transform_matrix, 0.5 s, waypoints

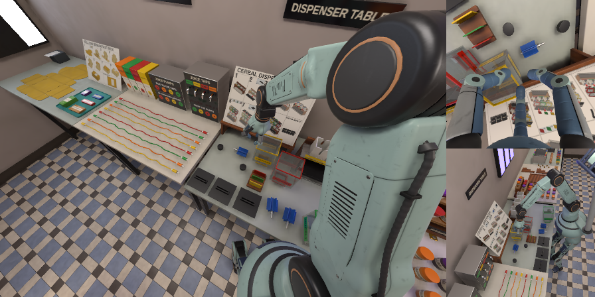R 491 22 175, 14 1 -99, 99 10 14, 32, tips 0 -28 147, 20 11 147, -19 11 147. Base. Camera 45 205 721, 58 -4 -81, -7 -100 0
matrix: -0.101 0.985 0.140 0.491 0.995 0.101 0.008 0.022 -0.006 0.140 -0.990 0.175; gripper: 0.032; thumb: 0.000 -0.028 0.147; index: 0.020 0.011 0.147; middle: -0.019 0.011 0.147
base: 0.000 0.000 0.000

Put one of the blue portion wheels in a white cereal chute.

matrix: 0.223 0.956 0.191 0.516 0.975 -0.217 -0.051 0.051 -0.007 0.198 -0.980 0.135; gripper: 0.011; thumb: 0.000 -0.016 0.144; index: 0.009 0.005 0.143; middle: -0.009 0.005 0.143
